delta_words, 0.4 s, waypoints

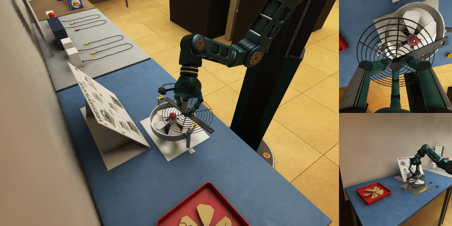R 46 545 533, 0 100 0, 25 0 97, 21, tips 0 -18 152, 16 9 152, -17 10 152. Base. Camera 717, -3 72 69, 100 4 0

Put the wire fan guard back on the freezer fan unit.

R left 49 down 2 away 42 cw 9 close 15t500520490i475486484m525486484 B500500500
